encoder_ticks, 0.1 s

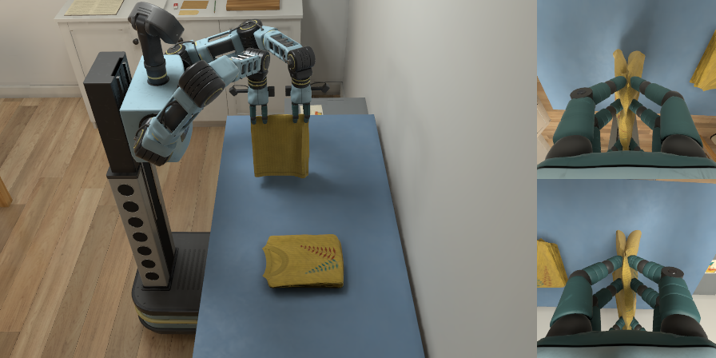R joints 146 9 -120 104 -36 69 156, 362 11 274, 0 0 -100, -5 100 0, 2, tips 18 -10 129, 19 8 128, -19 10 129, -19 -9 129. L joints 106 13 -89 74 -76 99 -25, 499 18 273, 0 0 -100, 5 -100 0, 2, tips 18 11 129, 19 -8 129, -19 -10 130, -19 10 129. Torso joints 655. Base. Camera 462 -1359 1290, -4 73 -69, 100 3 -3
3707,2150,683,3227,1637,2836,3819,2,18,-10,129,19,8,128,-19,10,129,-19,-9,129,3257,2196,1040,2891,1181,3173,1766,2,18,11,129,19,-8,129,-19,-10,130,-19,10,129,655,0,0,2048

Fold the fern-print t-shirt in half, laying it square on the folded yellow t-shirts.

3705,2168,690,3242,1625,2841,3778,0,18,10,117,19,-22,108,-19,-22,107,-19,24,106,3261,2209,1040,2911,1186,3173,1821,0,18,-10,117,19,24,106,-19,24,106,-19,-24,106,655,0,0,2048
